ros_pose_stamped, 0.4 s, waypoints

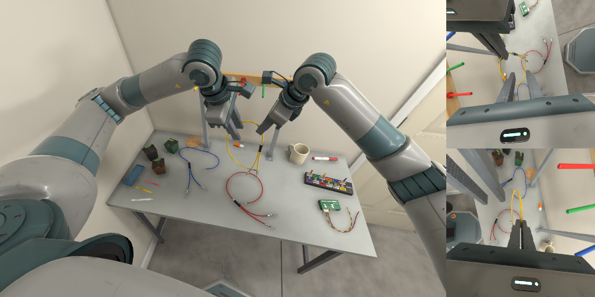R 615 95 389, 19 37 -91, 98 -14 15, 4. L 547 158 417, 34 -22 -91, -94 -11 -32, 30. Camera 130 32 814, 62 26 -74, 39 -92 0
right_pose: {position: {x: 0.6146, y: 0.0948, z: 0.3890}, orientation: {x: -0.729, y: -0.650, z: -0.198, w: 0.076}}
right_gripper: {position: 0.0042}
left_pose: {position: {x: 0.5466, y: 0.1581, z: 0.4168}, orientation: {x: -0.718, y: 0.664, z: -0.204, w: 0.036}}
left_gripper: {position: 0.0298}

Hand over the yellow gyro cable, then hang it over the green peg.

right_pose: {position: {x: 0.6355, y: 0.0884, z: 0.4578}, orientation: {x: -0.724, y: -0.664, z: -0.188, w: -0.002}}
right_gripper: {position: 0.0001}
left_pose: {position: {x: 0.4931, y: 0.2018, z: 0.3906}, orientation: {x: -0.726, y: 0.669, z: -0.147, w: 0.056}}
